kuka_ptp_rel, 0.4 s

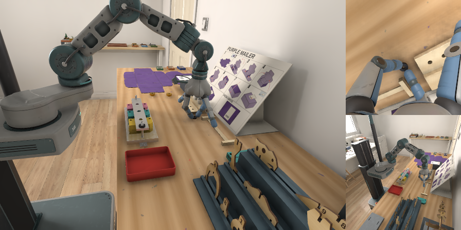R joints -44 53 41 81 0 57 -25, 634 42 819, 0 0 -100, 96 27 0, 13, tips 0 -16 157, 124 0 139, 0 16 157, -124 0 138. Torso joints 518. Base. Camera 357 -639 1186, 23 86 -46, 97 -23 5

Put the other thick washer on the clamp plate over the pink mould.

PTP_REL {A1 0.02, A2 0.02, A3 0.00, A4 0.07, A5 0.01, A6 -0.07, A7 -0.05}
GRIP(3.9)
SET_thumb({thumb_x 0.0, thumb_y 3.5, thumb_z 0.0})
SET_middle({middle_x 0.0, middle_y -5.0, middle_z 0.0})
